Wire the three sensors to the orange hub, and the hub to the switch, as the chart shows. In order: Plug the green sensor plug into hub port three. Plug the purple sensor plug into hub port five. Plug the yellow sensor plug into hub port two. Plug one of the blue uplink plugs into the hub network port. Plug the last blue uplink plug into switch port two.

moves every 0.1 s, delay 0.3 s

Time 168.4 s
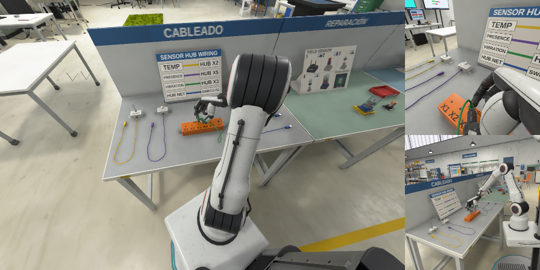C551 R496642400453582468444500583000t524552654i526581657m509564589r486561579l469559572e527533313

R499503497501500500500t501507497
R499504498
R499504498
R499503499
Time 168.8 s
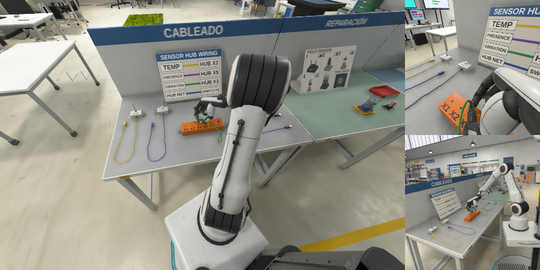C551 R495643400453582469444500583000t524552654i526581657m509564589r486561579l469559572e527533313

R500502499
R500502499
R500502499
R500502499
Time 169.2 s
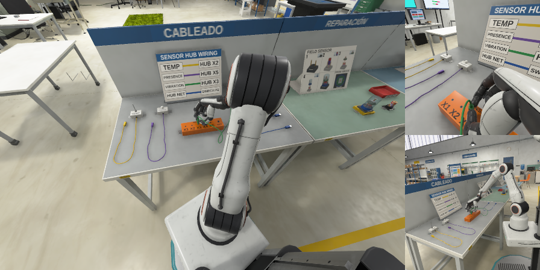C551 R495644399453582469444499583000t524552654i526581657m509564589r486561579l469559572e527533314

R500502499
R500503499t501509496i501491496
R500504499t502510496i502490495
R500505499t501512495i502488494
